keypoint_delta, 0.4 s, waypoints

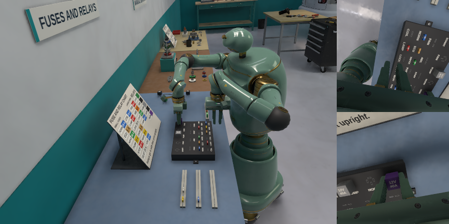R 4 698 1167, -2 100 0, 10 0 100, 27. L 184 613 993, -1 100 0, -100 -1 9, 15. Base. Camera 765, -4 48 88, 100 8 0

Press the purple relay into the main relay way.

R500511500502501526497501473 L500500500
